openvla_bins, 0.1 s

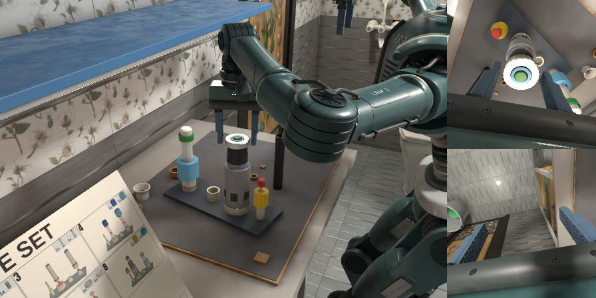R 375 -379 1247, 1 89 46, -45 41 -79, 110. L 29 -24 862, 1 89 46, -99 -5 12, 61. Base. Camera 1427, -1 -89 -46

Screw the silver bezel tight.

128 128 128 128 128 128 255 128 128 128 128 126 126 105 128 128 128
